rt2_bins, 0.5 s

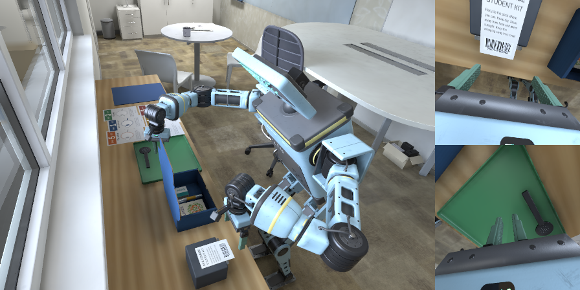R 616 -287 89, 0 0 -100, 92 -40 -1, 21. L 467 268 116, 0 0 -100, 0 -100 0, 110. Base. Camera 760 774 899, -31 -74 -59, -93 36 5

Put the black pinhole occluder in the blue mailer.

0 164 81 109 129 129 191 207 128 128 128 128 128 128 0 128 128 128
